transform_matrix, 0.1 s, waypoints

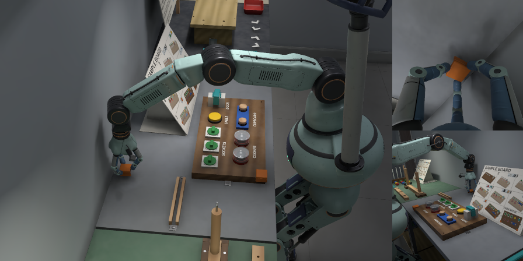R 634 162 792, 0 0 -100, 100 7 0, 38, tips 0 -24 145, 26 14 146, -24 13 146. Base. Camera 257 1343 1982, 8 -76 -64, -99 -11 0
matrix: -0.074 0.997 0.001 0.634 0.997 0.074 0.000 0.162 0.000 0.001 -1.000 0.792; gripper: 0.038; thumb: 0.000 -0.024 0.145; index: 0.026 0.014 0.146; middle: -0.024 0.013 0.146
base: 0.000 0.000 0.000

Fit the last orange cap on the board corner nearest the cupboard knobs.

matrix: 0.167 0.986 0.002 0.589 0.986 -0.167 -0.001 0.117 -0.001 0.002 -1.000 0.822; gripper: 0.024; thumb: 0.000 -0.014 0.141; index: 0.010 0.006 0.139; middle: -0.008 0.005 0.139
